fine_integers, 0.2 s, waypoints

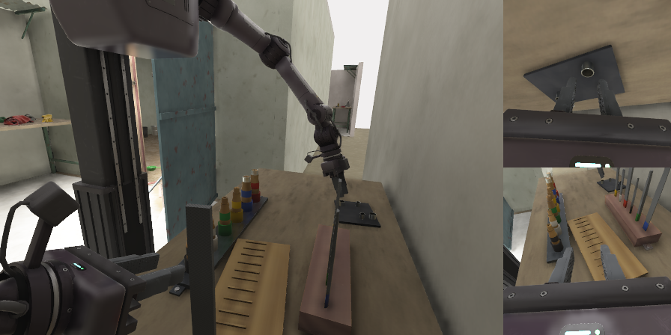R 305 -294 161, 16 91 -37, 98 -18 0, 38. L 528 366 57, 37 -13 -92, 34 94 0, 31. Base. Camera 505 -512 379, -33 90 -28, 94 34 2
30496,-29414,16140,-16399,-13696,-11022,3756,52847,36650,5674,4775,27013,-976,3054,0,0,0

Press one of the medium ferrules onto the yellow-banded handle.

30532,-29417,16130,-16399,-13698,-11023,3756,52794,36629,4370,4788,27014,-972,3054,1,0,0
